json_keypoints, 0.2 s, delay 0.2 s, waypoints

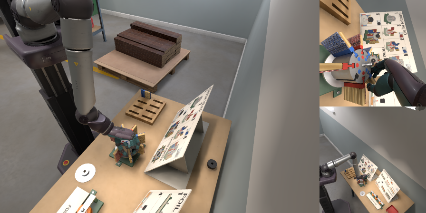R 577 5 955, 45 -20 -87, 46 89 3, 21, tips 15 29 125, 24 65 126, 6 65 125, -10 41 65, -22 40 58. Base. Camera 925 -215 1625, -46 54 -71, 74 67 3
{"arm": {"points": [523.4, 29.1, 1059.2, 567.5, -13.4, 954.0, 586.6, 23.1, 955.3], "thumb": [14.9, 28.9, 124.6], "index": [24.0, 65.0, 125.6], "middle": [6.2, 65.3, 125.3], "ring": [-9.8, 40.7, 65.0], "little": [-21.8, 39.5, 58.4]}, "base": [0.0, 0.0, 0.000]}

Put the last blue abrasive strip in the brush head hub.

{"arm": {"points": [521.8, 30.9, 1079.1, 565.8, -11.9, 973.9, 585.1, 25.0, 975.2], "thumb": [14.9, 28.6, 124.6], "index": [24.0, 64.8, 125.6], "middle": [6.2, 65.1, 125.3], "ring": [-9.8, 39.8, 66.4], "little": [-20.7, 39.5, 59.2]}, "base": [0.2, -0.2, 0.000]}
